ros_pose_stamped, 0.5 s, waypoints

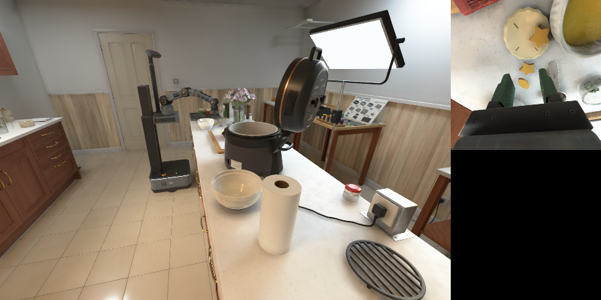R 554 -385 49, 0 0 -100, 97 -23 0, 46. Base. Camera 204 -2320 545, 21 89 -40, 97 -24 -1
pose: {position: {x: 0.5540, y: -0.3847, z: 0.0490}, orientation: {x: -0.783, y: -0.622, z: -0.003, w: 0.000}}
gripper: {position: 0.0464}
base: {forward: 0.0000, left: 0.0000, turn_left: 0.000}

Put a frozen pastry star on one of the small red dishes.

pose: {position: {x: 0.5555, y: -0.3848, z: 0.0138}, orientation: {x: -0.801, y: -0.599, z: -0.003, w: 0.001}}
